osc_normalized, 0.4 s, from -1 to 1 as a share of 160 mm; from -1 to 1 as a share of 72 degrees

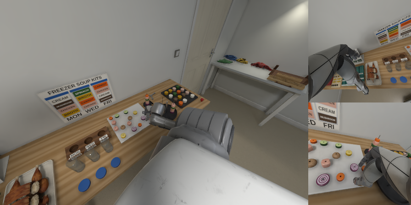R 431 -502 95, 22 19 -96, 67 -74 0, 26, tips 14 21 134, 17 81 135, 6 47 80, -11 44 72. L 473 118 635, 0 0 -100, -100 0 0, 104, tips 9 10 133, 25 -112 135, 6 -113 135, -11 -113 131. Base. Head -59 43. Camera 96 -72 764, 37 -63 -68, -86 -51 0

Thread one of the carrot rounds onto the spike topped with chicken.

[0.163, 0.269, -0.265, 0.000, 0.000, 0.000, 0.49, 0.000, 0.000, 0.000, 0.000, 0.000, 0.000, 0.000, 0.000, 0.000, 0.000, 0.000, 0.000, 0.000, 0.005, 0.000, 0.000, 0.000, 0.000, -1.00, 0.000, 0.000, 0.000, 0.000, 0.000, 0.000, 0.000, 0.000, 0.000, 0.000, 0.000, 0.000, 0.000, 0.000, 0.000, 0.000, 0.000]
